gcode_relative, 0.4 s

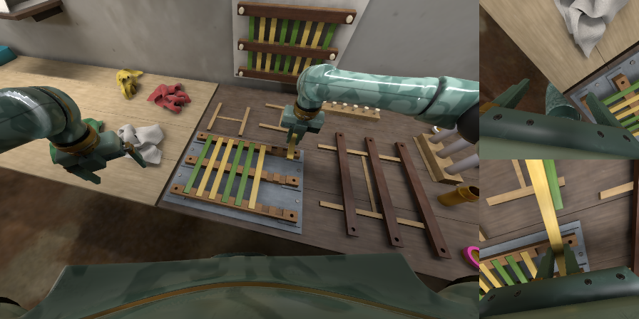R 500 -198 91, 0 -1 -100, -32 -95 1, 19. L 376 323 128, 0 0 -100, 39 -92 0, 110. Base. Camera 152 -2 519, 54 -2 -84, -3 -100 0

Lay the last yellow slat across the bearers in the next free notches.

T1 G91 G1 X-84.5 Y53.9 Z-7.7 A-0.2 B0.0 C1.7 S0.0
